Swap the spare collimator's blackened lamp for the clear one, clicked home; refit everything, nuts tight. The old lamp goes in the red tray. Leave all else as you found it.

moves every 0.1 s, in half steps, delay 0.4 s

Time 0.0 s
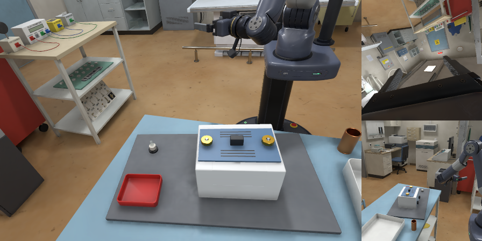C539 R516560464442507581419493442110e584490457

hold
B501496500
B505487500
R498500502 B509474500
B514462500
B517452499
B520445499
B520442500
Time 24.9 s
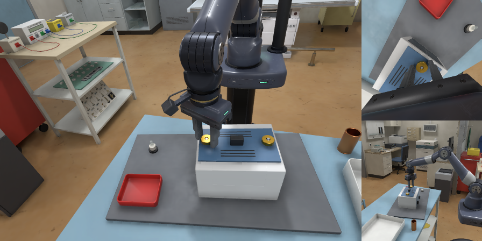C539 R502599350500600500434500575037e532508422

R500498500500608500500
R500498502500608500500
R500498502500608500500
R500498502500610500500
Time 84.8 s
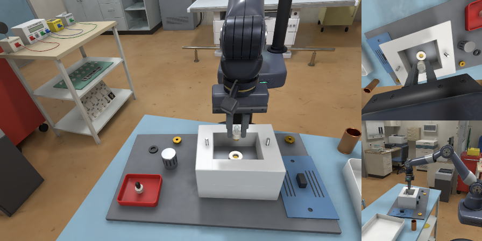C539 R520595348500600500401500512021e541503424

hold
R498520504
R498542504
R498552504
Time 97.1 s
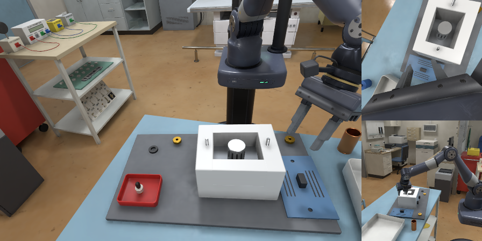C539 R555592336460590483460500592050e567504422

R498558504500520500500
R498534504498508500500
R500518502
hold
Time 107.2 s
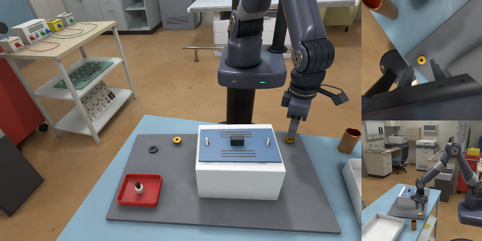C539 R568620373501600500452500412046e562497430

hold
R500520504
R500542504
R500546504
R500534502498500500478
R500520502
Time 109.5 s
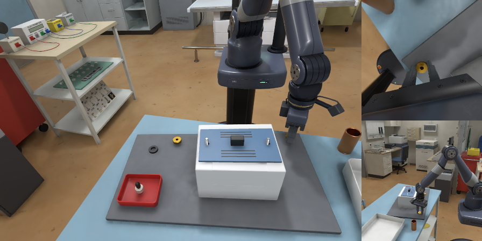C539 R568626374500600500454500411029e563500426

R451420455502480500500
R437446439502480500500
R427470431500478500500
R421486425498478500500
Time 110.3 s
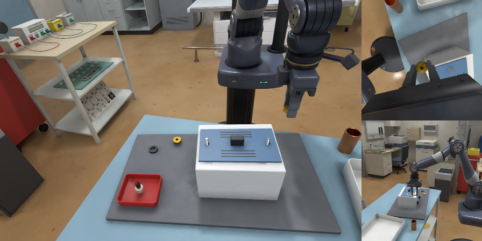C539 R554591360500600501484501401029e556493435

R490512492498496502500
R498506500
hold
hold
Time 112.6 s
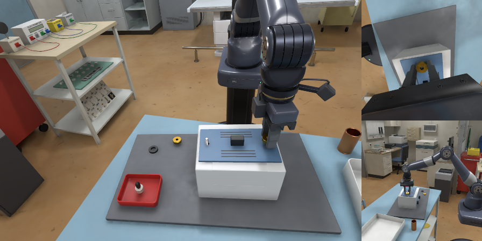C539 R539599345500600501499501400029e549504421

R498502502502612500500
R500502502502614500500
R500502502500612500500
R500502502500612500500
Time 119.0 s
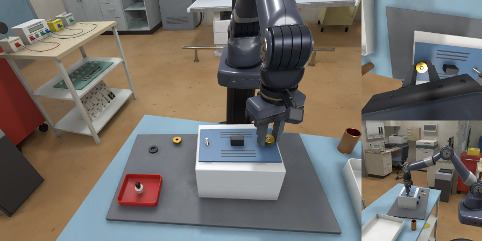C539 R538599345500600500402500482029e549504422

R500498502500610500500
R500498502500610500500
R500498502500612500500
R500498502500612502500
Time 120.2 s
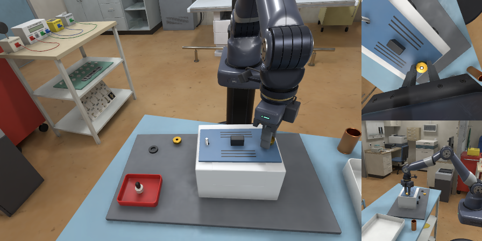C539 R538599345500600500568500573029e549504421

hold
hold
R500498502500492500510
R500498502500478500508
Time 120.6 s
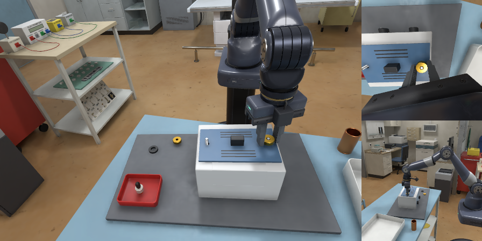C539 R538599345500600500599500512029e549504421

R500500502500444500500
R498500502500410500500
R498498502498394498500
R498498502498390498500
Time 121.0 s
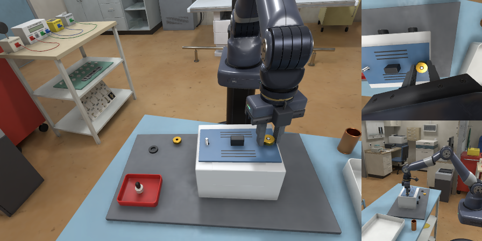C539 R539599345500600500599500513034e549505421

R500498502500390500500
R500498502500390500500
R500498502500390500500
R498498504500390500500
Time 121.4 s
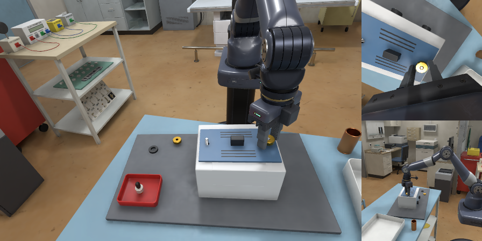C539 R539600345500600500576500565037e549505421

R500498504500390500500
R500498502498390498500
R500498502500392498500
R498498502500392500500
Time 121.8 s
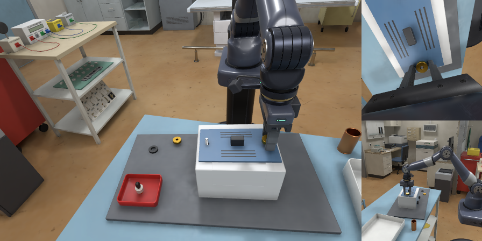C539 R538599345500600500493500600037e549505421

R498498502500392500500
R500498502500392500500
R500500502500390500500
R500500502498392498500
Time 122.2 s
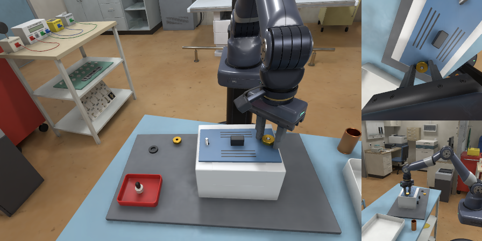C539 R539599345500600500429500570037e549505421

R500498502498392498500
R498496502500392500500
R498498502500390500500
R500500502500390500500
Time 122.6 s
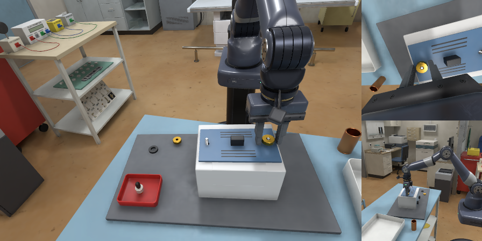C539 R539600345500600500400500495037e549505421

R500498504498390500500
R500498502498392500500
R498498502500392500500
R500498502500390500500
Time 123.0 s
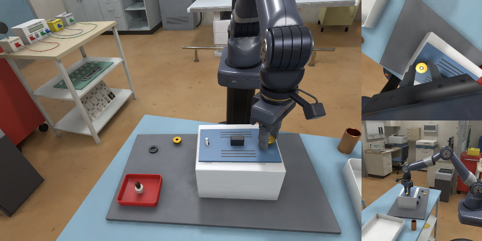C539 R538599345500600500435500424037e548505421

R500498502500392500500
R500498502500390500500
R500498502500390498500
R500498502498400498486
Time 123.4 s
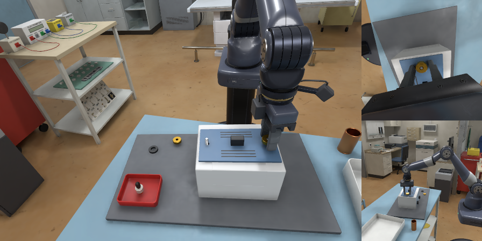C539 R538600345500600500512500401037e549505421

R498498502498444500500
R498498504500498500500
R500498502500552500500
R500498502500592500500
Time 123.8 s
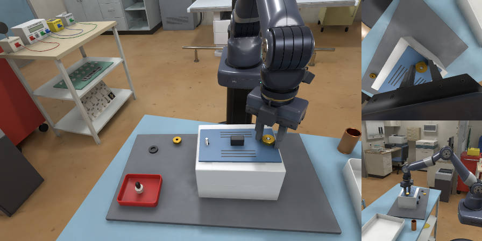C539 R539599345500600500581500441037e549505421

R500498502500608500500
R500498502500610500500
R500498502500608500500
R500498502502610500500
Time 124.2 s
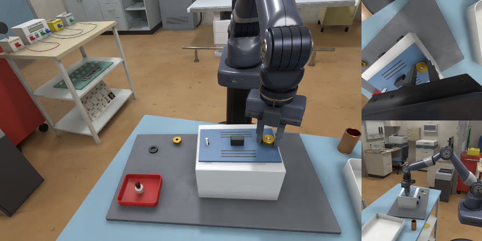C539 R538599345500600500585500448029e549505421

R500498502502610500500
R500498502500608500500
R500498502500610500500
R500498502500610500500
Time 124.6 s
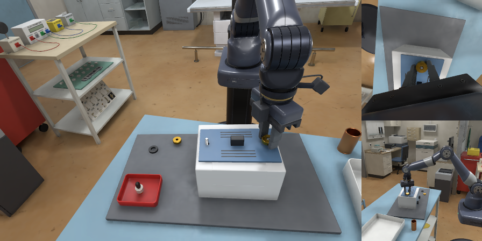C539 R538600345500600500521499402029e549504421

R500498502500608500500
R500498502500610500500
R500498502502610500500
R500498502502610500500
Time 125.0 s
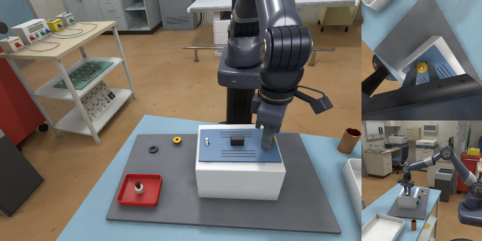C539 R538600345500600500434500425029e549504421

R500498502500608500500
R500498502500610502500
R500498502500610502500
R500498502500608500500
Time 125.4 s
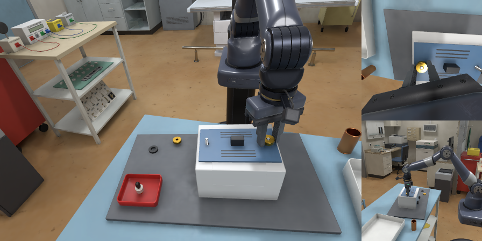C539 R538600345500600500400500497029e549505421

R500498502500608500500
R500498502500610500500
R498498502500610500500
R498498502500610500500
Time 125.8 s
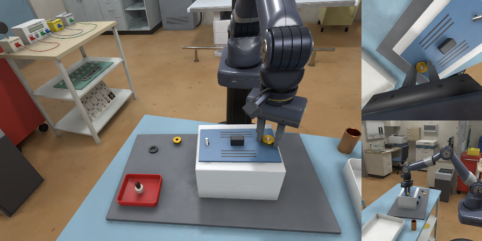C539 R539600345500600500423500564029e549504421

R498498502502608500500
R500498502502610500500
R500500502500608500500
R500500502500610500500
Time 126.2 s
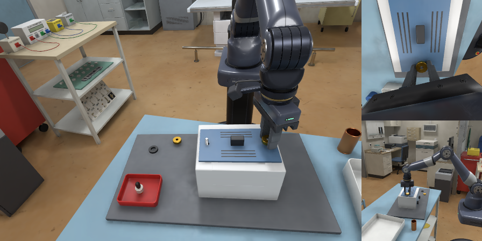C539 R539600345500600500495500600029e549504421

R500500502500608500500
R500500502500602500500
R500500502500564500500
hold
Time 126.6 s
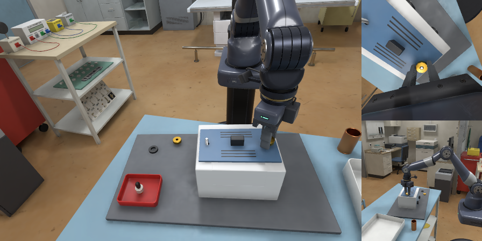C539 R539600345500600500570500572029e549505421

hold
hold
R500498502500492500510
R500498502500478500508
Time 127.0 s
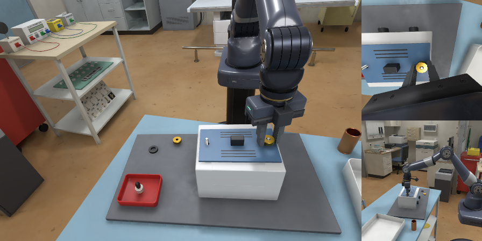C539 R538600345500600499599500512029e549504421

R500498502500444500500
R500498502500410500500
R500498502500394500500
R500500502500390500500
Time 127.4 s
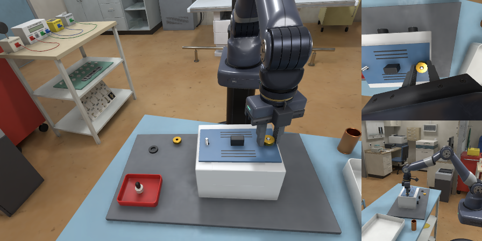C539 R538600345500600500599500515029e549504421

R498500502500392500500
R498498502500392500500
R498496502498390498500
R500498502498390498500
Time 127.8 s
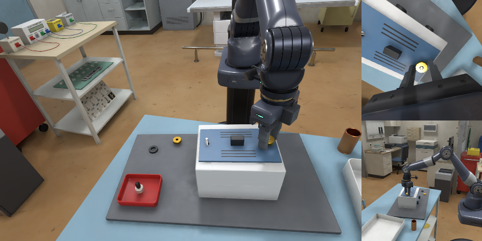C539 R539600345500600500568500573037e549505421

R500498502500390500500
R500498502500390500500
R500498502500390500500
R498498504500392500500
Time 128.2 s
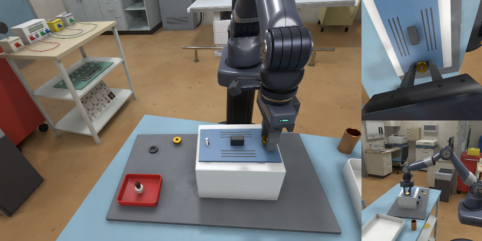C539 R538600345501600500493500600037e549505421

R500498504500392500500
R500498502498392498500
R500498502498390498500
R498498502500390500500
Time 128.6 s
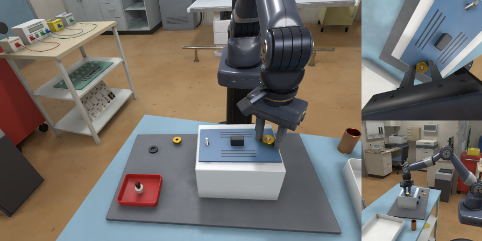C539 R539600345500600500422500562037e549505421

R498500502500392500500
R500500502500392500500
R500498502498390500500
R500498502498390500500
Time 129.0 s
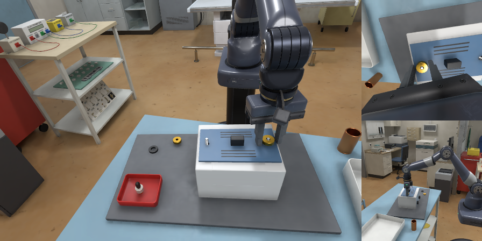C539 R539600345501600500401501485037e549504421

R498498502500390500500
R498498502500392500500
R500498502500392500500
R500498502500392500500
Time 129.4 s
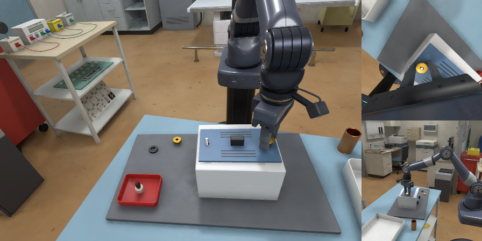C539 R539600345500600500444500417037e549505421

R500498502500392498500
R500498502498392498500
R498498502498390500500
R498498504498400500476
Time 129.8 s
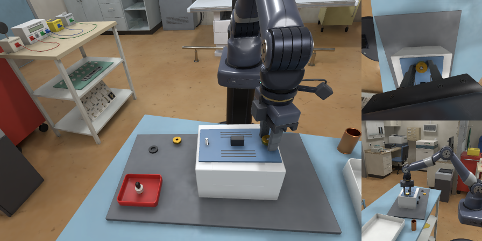C539 R539600345500600500523500403037e549505421

R500498502500444500500
R500498502500498500500
R500498502500548500500
R500498502500582500500
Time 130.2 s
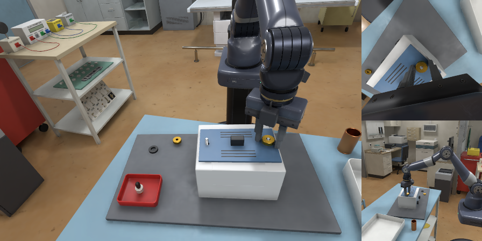C539 R538600345500600500586500449037e549505421

R500498502500596500500
R500498502500598500500
R500498502500596500500
R500498502500598500500
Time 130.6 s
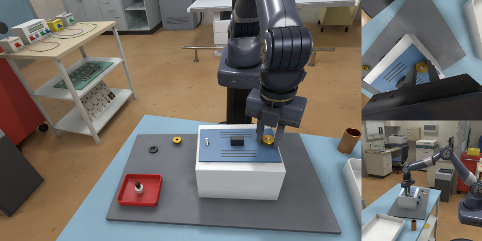C539 R538600345500600500581500441029e549505421

R500498502500600500500
R500498502502598500500
R500498502502598500500
R500500502502598500500
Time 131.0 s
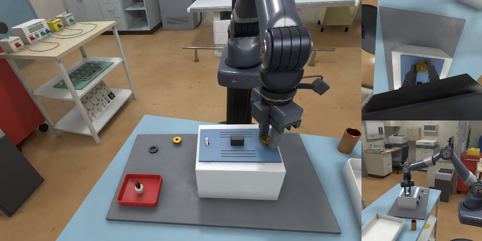C539 R538600345500600500520500402029e548505421

R500500502500598500500
R500500502500598500500
R500500502500600500500
R500500502502600500500
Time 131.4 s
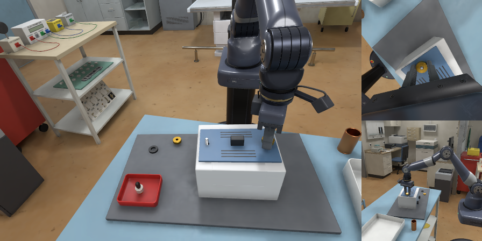C539 R538600345500600500449500414029e549505421

R500500502502600500500
R500500502500596500500
R500500502500582500500
R500500502500568500500
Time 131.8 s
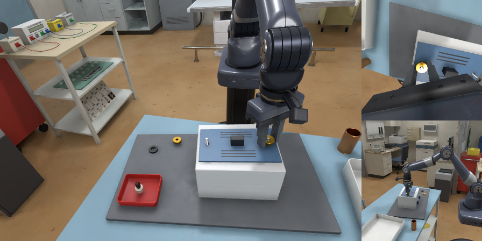C539 R538600345500600500404500471029e549505421

R500500502500562500500
R500500502500556500500
R500498502500534500500
R500498502500512500500
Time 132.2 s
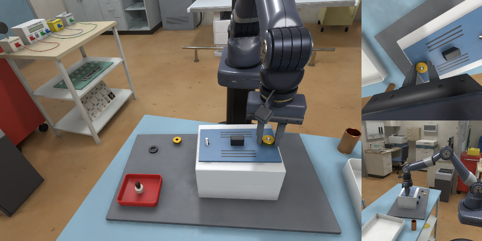C539 R538600345500600500407500536028e549505421

hold
hold
R500498502500520500500
R500498502500540500500
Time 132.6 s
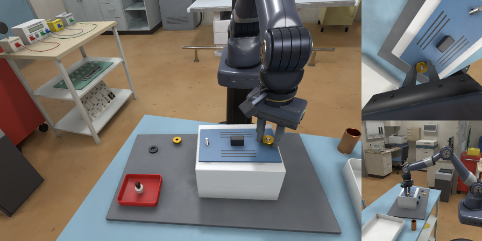C539 R538600345500600500423500564028e549505421

R500498502500546500500
R500498502500542500500
R500498502500528500500
hold
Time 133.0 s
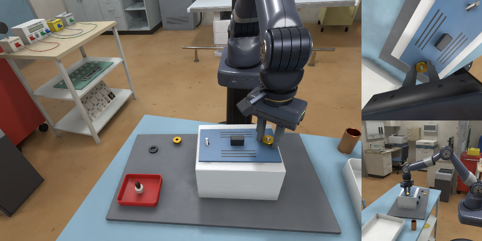C539 R538600345501600500430500572028e548505421

hold
R498498502500520500500
R498498502500536500500
R500498502500528500500
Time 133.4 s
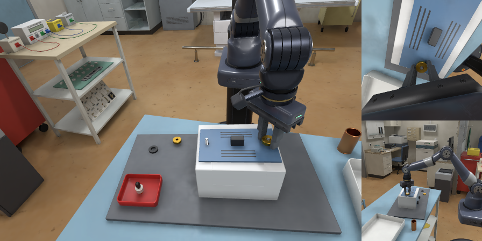C539 R539600345501600500450500587028e549505421

hold
hold
R500498502500504500512
hold
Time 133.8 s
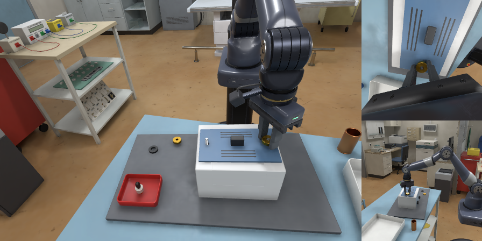C539 R538600345501600500463500593028e548505421

hold
hold
hold
hold
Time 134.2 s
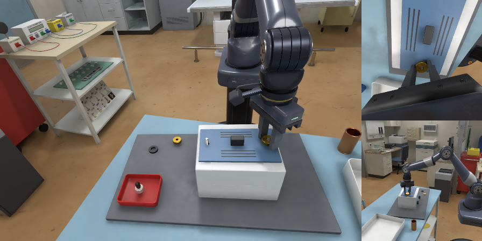C539 R539600345501600500466500594035e548505421

R498476502498496500504
R494456504494492502500
R472452514482478504500
R446462527472462508500
R427478539470454512500
R417490545472452518500
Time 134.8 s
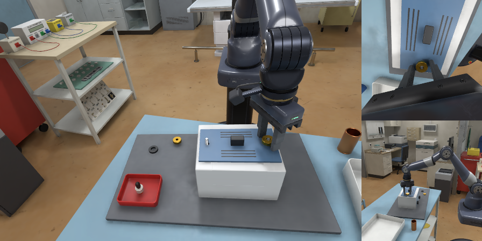C539 R539598345501600500465500594044e549504422

R413498549478452522500
R409498554486450524500
R409498556496450526500
R407498558502450526500
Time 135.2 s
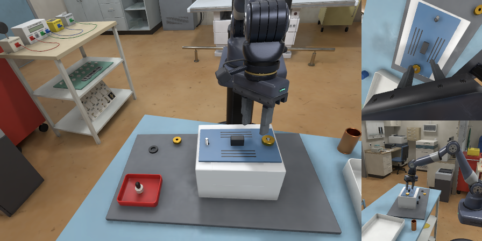C539 R528590350496598482443513581044e546494435

R407500560508450526500
R409504560512450524500
R411518559516450520500
R417534557520450516500
